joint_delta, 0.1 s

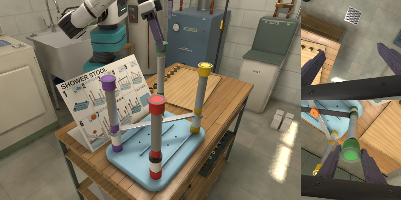R joints 85 83 -51 95 89 -105 9, 436 -514 376, 34 1 -94, -3 100 0, 48. L joints -30 130 41 104 123 -85 36, 420 308 340, 0 0 -100, 0 100 0, 128. Torso joints 396. Base. Camera 504 -1269 618, -12 82 -55, 99 15 0

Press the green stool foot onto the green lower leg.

R493504497505502511501490 B500500500
